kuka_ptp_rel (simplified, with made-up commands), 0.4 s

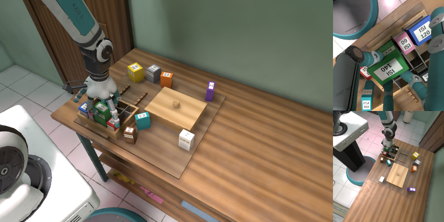R joints -30 25 131 20 28 -1, 369 224 124, -11 12 -99, 97 23 -8, 41, tips 0 -28 146, 96 -31 142, 17 23 146, -17 22 146, -89 -29 145. Torso joints 752. Base. Camera 149 -304 685, 48 46 -75, 68 -73 -1

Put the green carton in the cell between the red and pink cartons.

PTP_REL {A1 -1.53, A2 0.06, A3 1.15, A4 -3.02, A5 -3.56, A6 3.86}
GRIP(25.6)
